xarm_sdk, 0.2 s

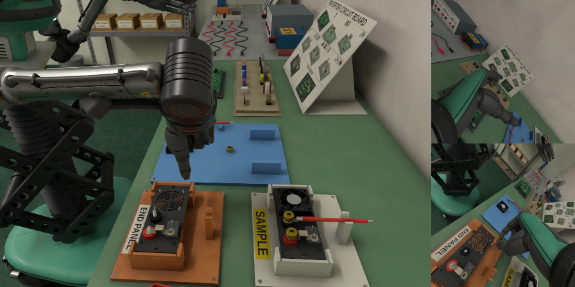R 350 -535 92, 1 1 -100, 13 99 1, 2, tips 15 34 124, 16 59 126, 7 45 63, -10 43 56, -22 42 51. L 448 10 267, 41 -89 -21, -89 -45 13, 96, tips 15 12 123, 21 -106 124, 4 -106 125, -13 -107 122, -28 -104 102. Camera 300 -926 399, 21 80 -56, 96 -27 -3
right.set_servo_cartesian([350.4, -534.5, 91.7, 179.6, 0.6, 172.5])
right.set_gripper_position(22)
right.move_thumb(15.3, 34.3, 124.2)
right.move_index(15.7, 58.7, 125.5)
right.move_middle(6.7, 44.9, 62.7)
right.move_ring(-10.5, 43.1, 55.6)
right.move_little(-22.0, 41.7, 50.8)
left.set_servo_cartesian([447.5, 10.1, 267.5, 147.8, -75.4, -32.0])
left.set_gripper_position(850)
left.move_thumb(15.0, 12.0, 123.1)
left.move_index(21.1, -105.6, 124.2)
left.move_middle(4.0, -106.2, 125.3)
left.move_ring(-12.6, -106.9, 121.5)
left.move_little(-28.1, -104.4, 102.2)

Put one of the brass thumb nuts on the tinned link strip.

right.set_servo_cartesian([311.0, -575.7, 88.4, 179.7, 0.2, 174.5])
right.set_gripper_position(0)
right.move_thumb(16.3, 46.2, 120.3)
right.move_index(17.4, 47.2, 121.6)
right.move_middle(6.6, 45.0, 62.7)
right.move_ring(-10.2, 42.6, 55.7)
right.move_little(-21.7, 41.7, 50.9)
left.set_servo_cartesian([447.5, 10.0, 267.5, 147.9, -75.4, -32.0])
